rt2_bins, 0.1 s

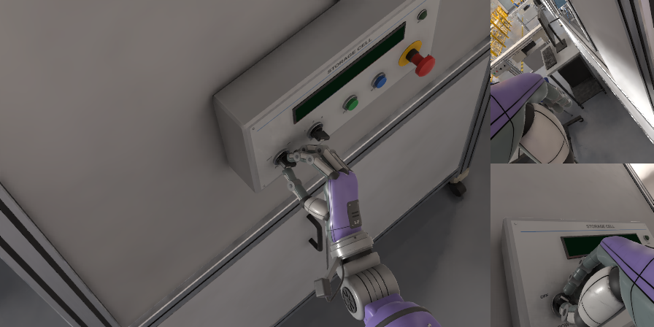R 439 -616 1151, 98 13 -14, 19 -69 70, 12, tips 16 36 122, 21 61 124, 4 65 124, -12 63 122. L 473 -50 1304, 0 0 -100, -100 0 0, 96, tips 15 12 123, 21 -106 124, 4 -106 125, -13 -107 122. Camera -27 -281 2279, 41 -22 -88, -63 -77 -10

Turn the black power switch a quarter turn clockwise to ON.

0 128 128 128 128 128 128 211 128 125 128 128 128 128 128 128 128 128 128 128 128 128 128 128 128 128 0 128 128 128 128 128 128 128 128 128 128 128 128
